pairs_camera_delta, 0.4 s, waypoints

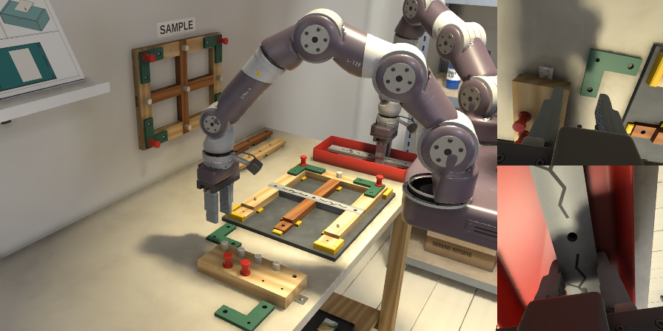R 433 -19 1645, -3 91 41, 54 -33 78, 39. L -67 107 1155, -1 92 40, 56 -33 76, 41. Base. Camera 647, 2 -91 -40

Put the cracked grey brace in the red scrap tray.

R: position x=+0 y=+1 z=+0 rotation rx=+0.2 ry=-0.1 rz=+0.3 grip=+15 | L: position x=+0 y=+0 z=+0 | base forward=+0 left=+0 turn_left=+0.0
